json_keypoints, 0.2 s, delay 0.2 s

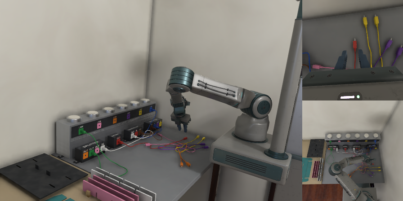R 470 -127 75, 0 -49 -87, -100 3 -1, 30. Camera -155 1229 573, 53 -82 -22, -83 -55 8
{"arm": {"points": [470.5, -68.3, 179.5, 495.1, -127.3, 75.0, 445.2, -126.0, 74.4]}}

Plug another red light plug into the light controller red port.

{"arm": {"points": [468.5, -79.9, 172.3, 489.4, -141.3, 68.3, 439.7, -136.9, 67.7]}}
